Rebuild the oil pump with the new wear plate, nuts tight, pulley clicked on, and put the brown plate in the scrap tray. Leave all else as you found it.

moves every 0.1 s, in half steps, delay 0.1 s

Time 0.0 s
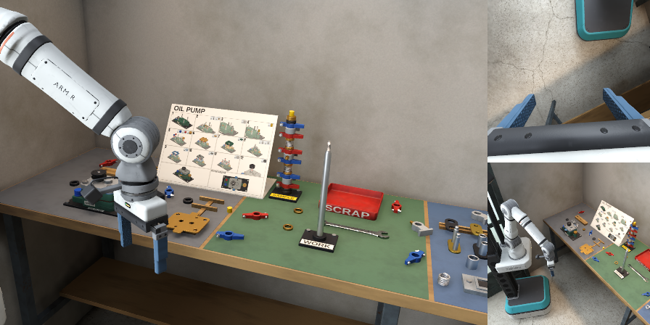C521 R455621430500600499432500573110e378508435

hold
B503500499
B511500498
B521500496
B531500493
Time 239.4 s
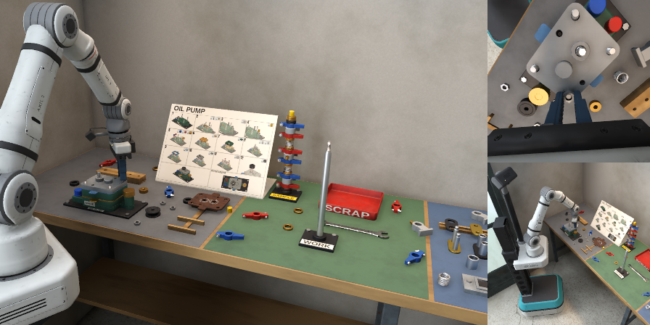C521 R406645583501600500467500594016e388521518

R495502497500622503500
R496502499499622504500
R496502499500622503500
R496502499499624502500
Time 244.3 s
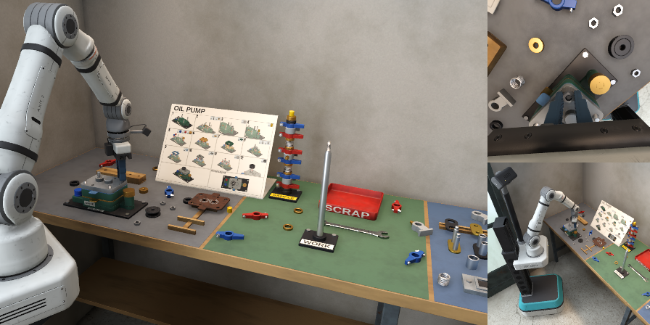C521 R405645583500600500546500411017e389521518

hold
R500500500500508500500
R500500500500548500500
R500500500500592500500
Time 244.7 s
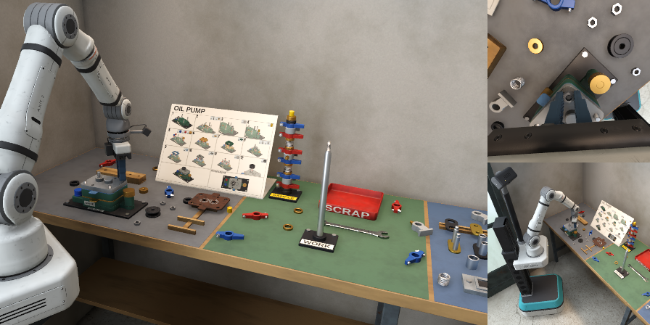C521 R405645583500600500541500409016e389521518

R501500498500616500500
R501500498500622500500
R501500498500622500500
R500500497499622502500
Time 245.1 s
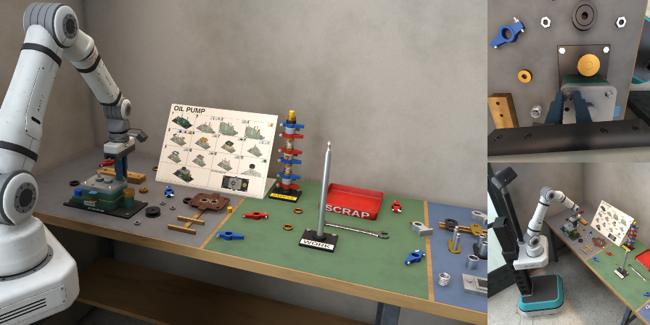C521 R405645583500600500462500408016e389521518

R500500497499622502500
R500500497499624502500
R500500497499622502500
R500500497499622502500
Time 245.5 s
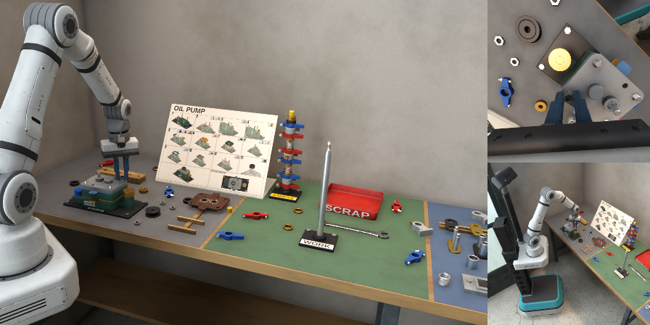C521 R405645583500600501405500470016e389521518

R498500496499622502500
R498500496499624502500
R498500496499624502500
R498500496499622502500
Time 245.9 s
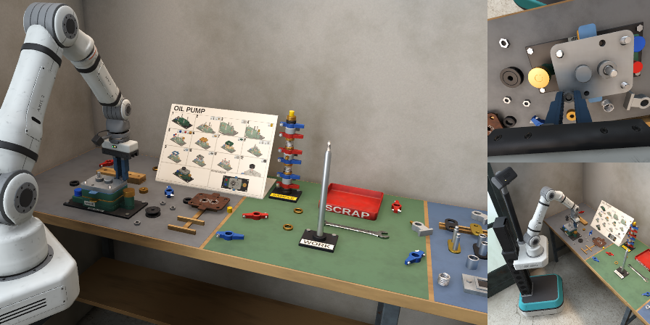C521 R406646583501600500416500554016e388521518

R498500496498622503500
R497500498500622503500
R497500498500622503500
R497500498499622502500
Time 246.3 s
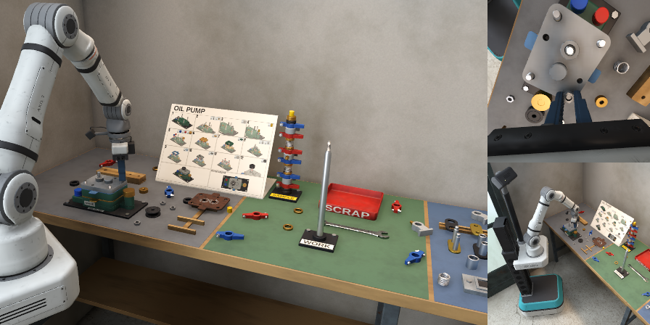C521 R406646583501600500487500599016e389521518

R497500498499624502500
R497500498500624503500
R497500498500622503500
R497500500499622502500
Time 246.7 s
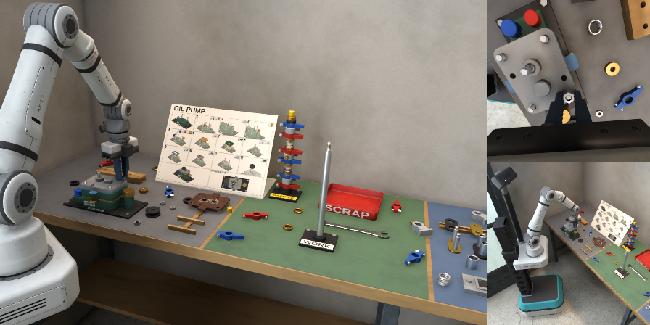C521 R406646583500600500568500574016e389521518

R497500500499622502500
R497500500499614502500
R497500500499574502500
R498498499500530500500
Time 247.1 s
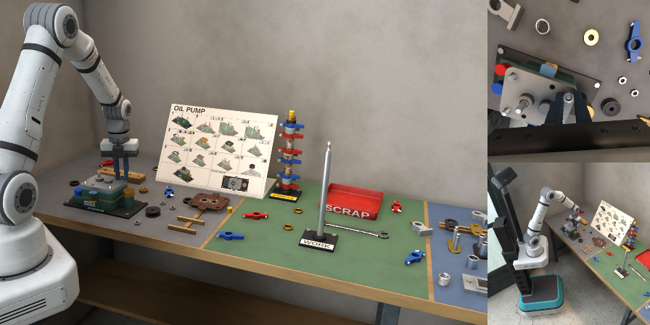C521 R405646583500600500600500501016e389521518

hold
hold
R498498499502500501510
hold
hold
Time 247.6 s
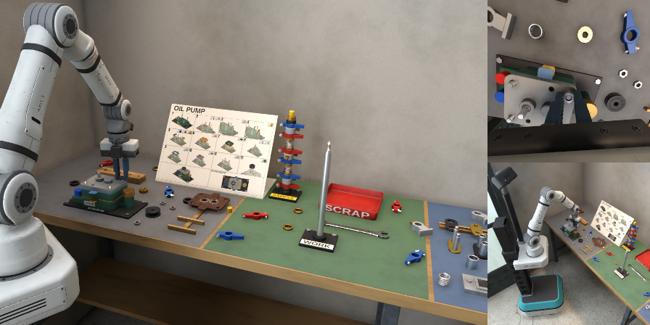C521 R405646583500600500600500495016e389521518

hold
R500500500499492502500
R500500500500452500500
R502500501500408500500
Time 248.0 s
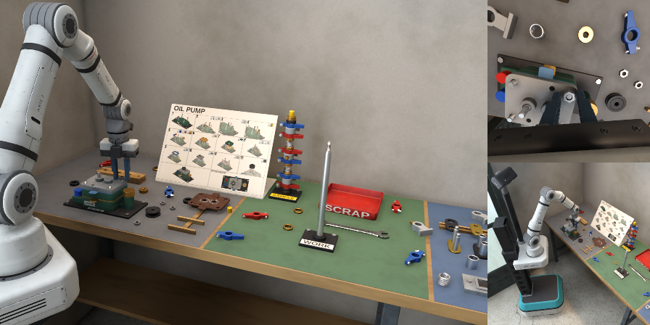C521 R405646583500600500600500497026e389521518

R500500500501382498500
R500500500501378498500
R500500500500378500500
R500500500500378500500
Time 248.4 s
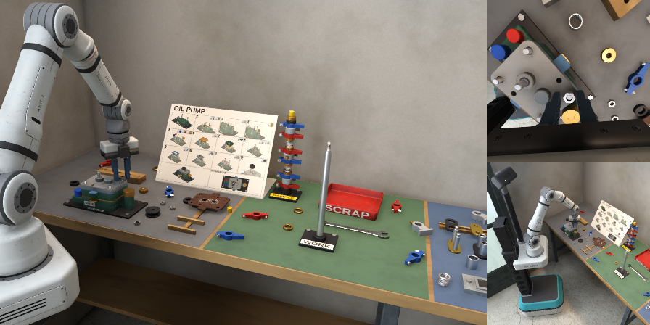C521 R405646583500600500576500566026e389521518

R500500500500378500500
R498500499501376498500
R500498500500376500500
R500500500500378500500
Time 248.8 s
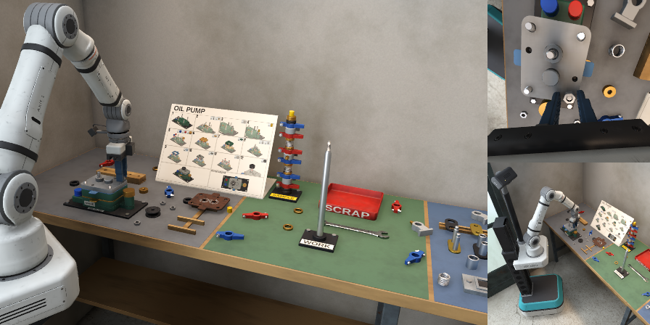C521 R405646583500600500498500600026e388521518

R500500500500378500500
R500500500500378500500
R500500500500378500500
R500500500502378501500
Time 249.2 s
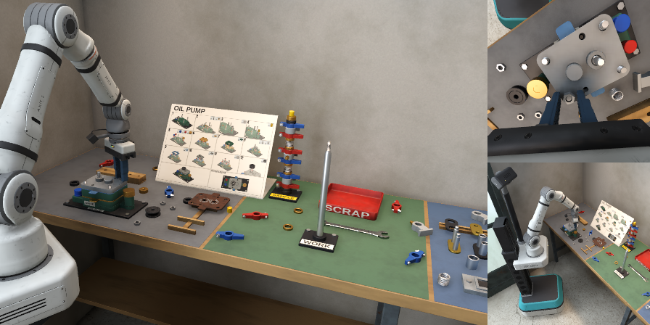C521 R405646583500600500422500563026e389521518

R500500500503378500500
R500498500501378498500
R500500500501376498500
R500500500500376500500
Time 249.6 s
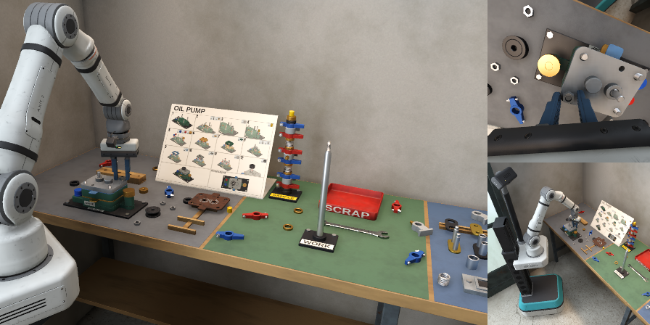C521 R405646583500600500402500482026e389521518

R501500498500378500500
R500498500501378498500
R500500500501378498500
R498500499500378500500
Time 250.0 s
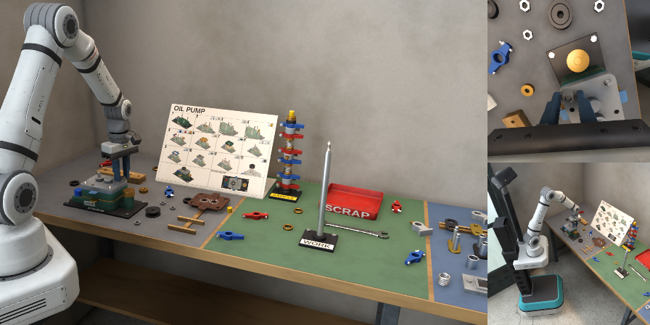C521 R405646583500600500451500413026e389521518

R500500500500378500500
R500498500500384500500
R500500500501426498500
R500500500500470500500
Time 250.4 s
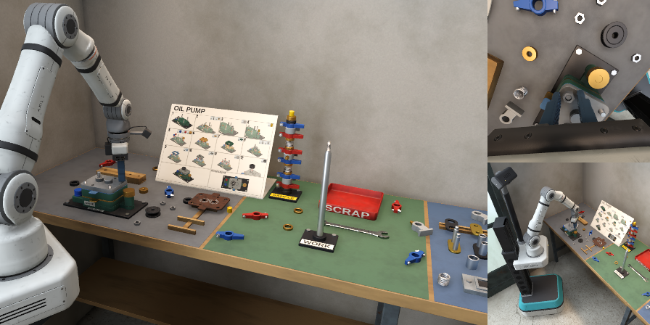C521 R405646583500600500534500406026e389521518

hold
hold
R500500500500502500474
hold
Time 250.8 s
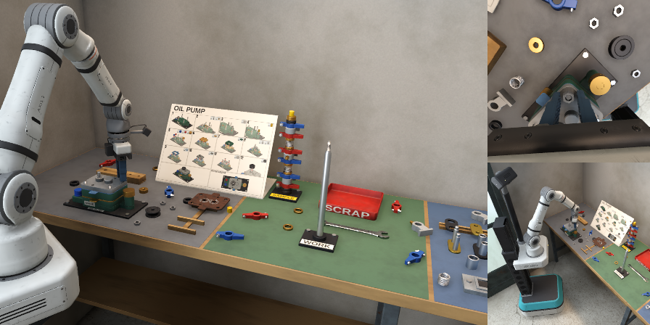C521 R405646583500600499546500411026e389521519

hold
hold
hold
hold
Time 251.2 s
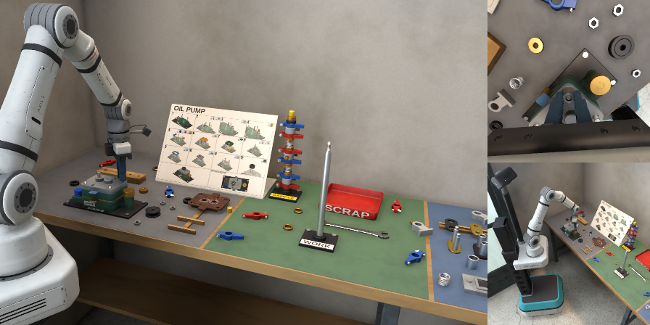C521 R405646583500600499546500411016e389521519

R498500499500508500500
R498500499500548500500
R498500499500592500500
R498500499500616500500
